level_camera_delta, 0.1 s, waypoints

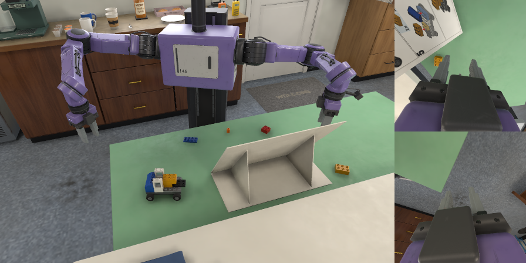R -440 634 800, 0 100 0, -57 0 -82, 41. L 476 633 838, -3 100 0, 24 1 97, 49. Base. Camera 787, -2 62 79, 100 3 0

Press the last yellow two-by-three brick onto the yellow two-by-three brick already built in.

R500500500500500500500 L560513467500497502502 B500500500
